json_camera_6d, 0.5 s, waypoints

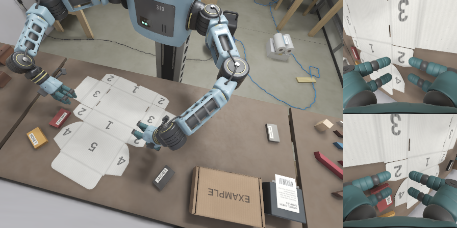R -453 -56 711, 46 60 65, 77 8 -63, 30, tips 19 -23 109, 19 23 109, -19 23 109, -19 -23 109. L -117 97 656, -55 14 82, 71 59 38, 29, tips 19 22 109, 19 -23 109, -19 -23 109, -19 23 109. Base. Camera 1489, 6 -45 -89
{"right": {"position": [-0.453, -0.056, 0.711], "rotation": [0.433, -0.795, 0.425, 0.773, 0.085, -0.629], "gripper": 0.030, "thumb": [0.019, -0.023, 0.109], "index": [0.019, 0.023, 0.109], "middle": [-0.019, 0.023, 0.109], "ring": [-0.019, -0.023, 0.109]}, "left": {"position": [-0.117, 0.097, 0.656], "rotation": [0.437, -0.793, 0.424, 0.710, 0.594, 0.379], "gripper": 0.029, "thumb": [0.019, 0.022, 0.109], "index": [0.019, -0.023, 0.109], "middle": [-0.019, -0.023, 0.109], "ring": [-0.019, 0.023, 0.109]}, "base": [0.000, 0.000, 0.000]}

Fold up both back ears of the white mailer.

{"right": {"position": [-0.454, -0.052, 0.712], "rotation": [0.436, -0.791, 0.430, 0.771, 0.082, -0.632], "gripper": 0.030, "thumb": [0.019, -0.023, 0.109], "index": [0.019, 0.024, 0.109], "middle": [-0.019, 0.024, 0.109], "ring": [-0.019, -0.024, 0.110]}, "left": {"position": [-0.119, 0.101, 0.657], "rotation": [0.435, -0.791, 0.430, 0.705, 0.596, 0.385], "gripper": 0.029, "thumb": [0.019, 0.023, 0.109], "index": [0.019, -0.023, 0.109], "middle": [-0.019, -0.023, 0.109], "ring": [-0.019, 0.023, 0.109]}, "base": [0.000, 0.000, 0.000]}
